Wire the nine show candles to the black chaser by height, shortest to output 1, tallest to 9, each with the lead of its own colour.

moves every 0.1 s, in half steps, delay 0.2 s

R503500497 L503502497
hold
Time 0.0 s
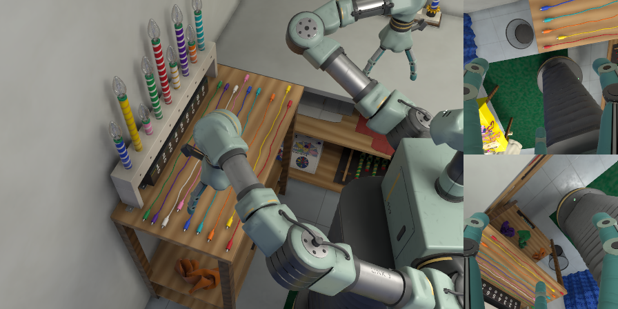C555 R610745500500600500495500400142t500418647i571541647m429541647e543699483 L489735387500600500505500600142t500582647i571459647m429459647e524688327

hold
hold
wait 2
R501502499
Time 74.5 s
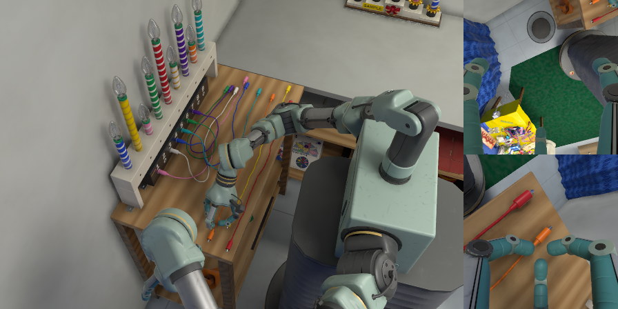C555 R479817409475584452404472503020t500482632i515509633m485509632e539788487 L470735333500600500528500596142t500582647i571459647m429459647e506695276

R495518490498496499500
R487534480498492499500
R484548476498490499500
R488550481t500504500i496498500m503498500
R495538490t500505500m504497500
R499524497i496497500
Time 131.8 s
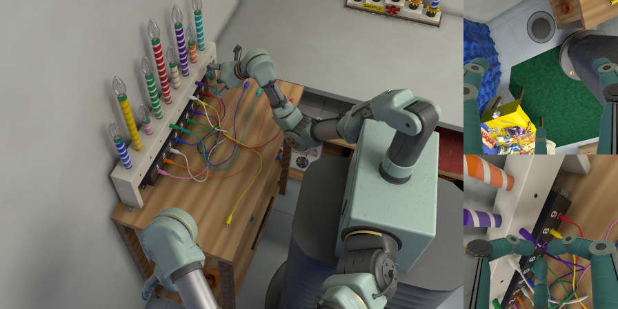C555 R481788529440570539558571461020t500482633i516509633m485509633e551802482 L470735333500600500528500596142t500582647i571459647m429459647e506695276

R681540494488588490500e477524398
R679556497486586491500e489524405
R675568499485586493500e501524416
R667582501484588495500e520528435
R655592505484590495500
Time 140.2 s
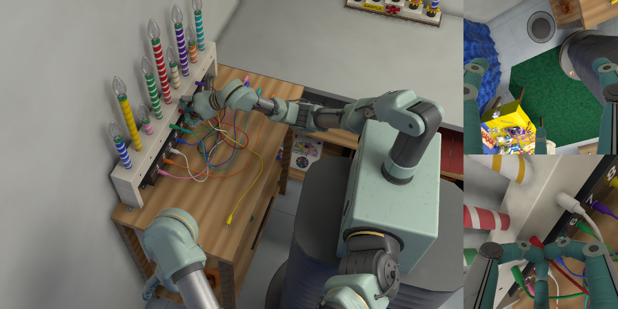C555 R455792500429564529560577477002t500496628i509507632m491507632e554794494 L470735333500600500528500596142t500582647i571459647m429459647e506695276

R486504508e506420565
R489504507i488491492m512491492e505424555
R495504504t500498501i492494495m508494495e504444538
R503502502t500491503i500499499m499499499
R506500499500500500500t500488504i505502501m494502501
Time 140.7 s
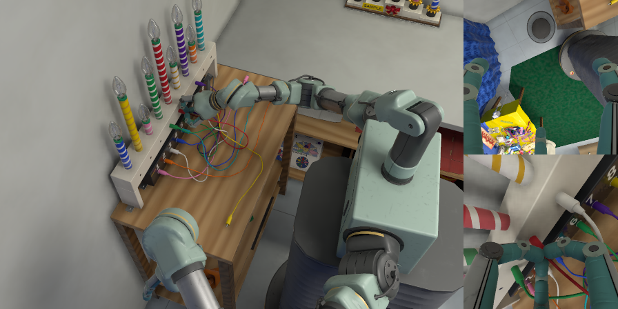C555 R455792500429564528560577477002t500496628i509507632m491507632e557780509 L470735333500600500528500596142t500582647i571459647m429459647e506695276

R509496496498500499500t500488504i506503501m493503501
R521488489493502500500t500490504i507504501m493504501
R533476481482508505500t500497501i503502500m497502500
R541470472463516510500
R541474465442524513500m501500500
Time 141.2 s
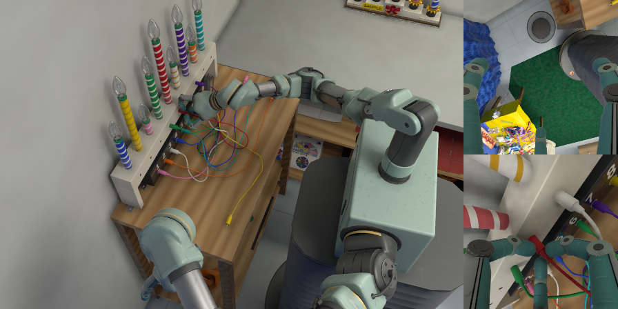C555 R456792500429565528560576476018t500483633i514508632m485508632e558776512 L469736333500600500528500596142t500582647i571459647m429459647e506695276

R541476457428530514500
R542482448420534511500e521498511
R545484441419538505500e515496510
R546488434418538503500e513502506
R546492427418540498500e507506500
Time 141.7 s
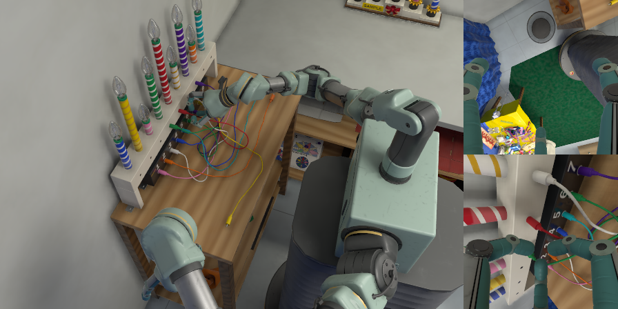C555 R464787492427567515548565442020t500482633i516509632m485509632e563776514 L470735333500600500528500596142t500582647i571459647m429459647e506695276

R545498422419540494500e503510495
R545502417419540489500e498510492
R544506412420542485500
R543510409422542482500
R544512407424544478500
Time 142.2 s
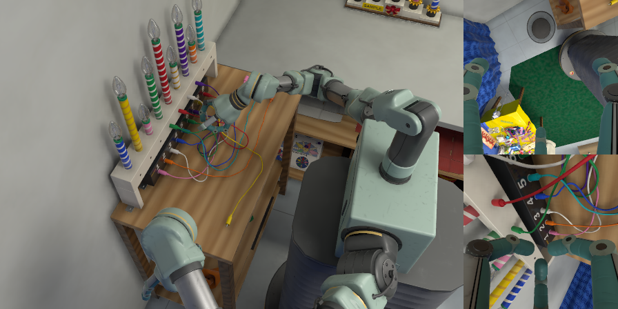C555 R472785478430571497528523407020t500482633i516509632m485509632e565777514 L470735333500600500528500596142t500582647i571459647m429459647e506695276

R544518405427546473500
R542522403428546469500
R540526402430548465500
R539530404432548462500e475524472
R538536406436550460500
